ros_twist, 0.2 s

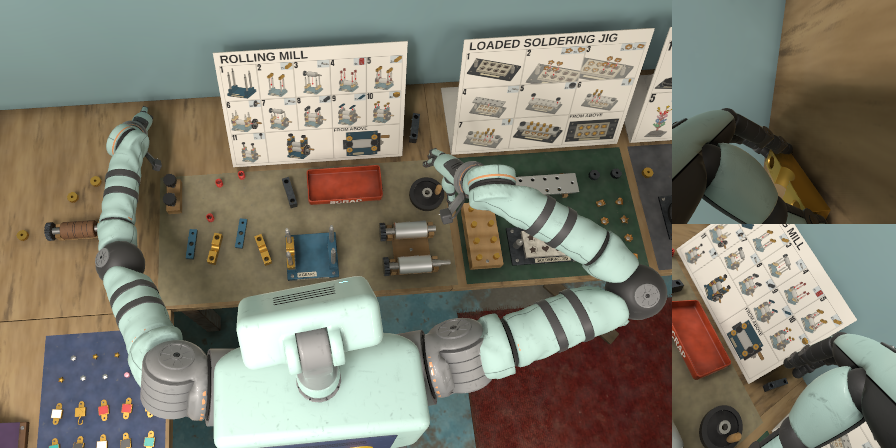R 411 -267 271, 0 0 -100, 94 34 0, 81, tips 13 -10 103, 18 89 104, 3 90 105. L 715 406 16, 18 43 -88, -92 38 0, 62, tips 13 -4 105, 19 -75 108, 2 -82 105. Base. Camera -26 -16 1364, 32 -3 -95, -9 -100 1

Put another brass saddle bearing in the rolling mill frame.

right_twist: {linear: {x: 0.000, y: 0.000, z: 0.000}, angular: {x: 0.00, y: 0.00, z: 0.00}}
right_gripper: {position: 0.081}
right_thumb: {thumb_x: 0.000, thumb_y: 0.000, thumb_z: 0.000}
right_index: {index_x: 0.000, index_y: 0.000, index_z: 0.000}
right_middle: {middle_x: 0.000, middle_y: 0.000, middle_z: 0.000}
left_twist: {linear: {x: 0.000, y: 0.000, z: 0.000}, angular: {x: 0.00, y: 0.00, z: 0.00}}
left_gripper: {position: 0.045}
left_thumb: {thumb_x: 0.000, thumb_y: 0.000, thumb_z: 0.000}
left_index: {index_x: 0.000, index_y: 0.000, index_z: 0.000}
left_middle: {middle_x: 0.000, middle_y: 0.008, middle_z: -0.003}
cmd_vel: {linear: {x: 0.000, y: 0.000}, angular: {z: 0.00}}
